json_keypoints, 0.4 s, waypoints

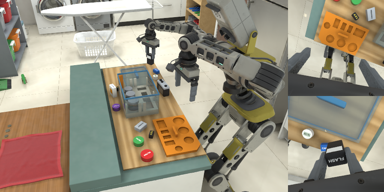R 265 -534 126, 0 -1 -100, 41 -91 1, 39. L 387 117 283, 0 0 -100, 0 -100 0, 110. Base. Camera 864 890 871, -30 -77 -56, -93 37 -2
{"right": {"points": [264.7, -533.0, 246.4, 252.7, -506.9, 126.2, 277.2, -560.7, 126.6]}, "left": {"points": [386.7, 117.0, 402.9, 386.8, 52.0, 282.9, 386.7, 182.0, 282.9]}, "base": [0.0, 0.0, 0.000]}

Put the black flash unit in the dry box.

{"right": {"points": [327.8, -422.3, 313.4, 324.1, -399.2, 193.4, 331.7, -444.8, 193.3]}, "left": {"points": [386.9, 116.9, 402.7, 387.1, 51.9, 282.7, 386.9, 181.9, 282.6]}}
